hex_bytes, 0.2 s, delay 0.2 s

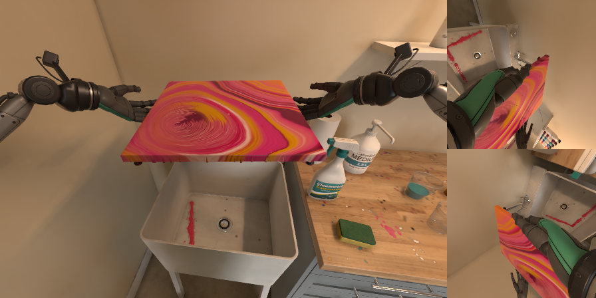R 195 172 487, -85 -13 51, 13 89 44, 16, tips 69 88 87, 30 114 118, 6 123 124, -19 114 119, -42 98 103. L -187 180 488, 85 -16 50, 10 -88 -46, 17, tips 69 -87 87, 30 -115 118, 5 -123 125, -19 -115 119, -43 -97 103. Base. Head 0 38. Camera 665, 0 62 79, 100 0 0

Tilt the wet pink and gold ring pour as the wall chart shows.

74B8B47828528529BEDBB8008008008008008008008008008008008008008008007FC8FD81E9987497AED70800800800800800800800800800800800800800800800800800800800800
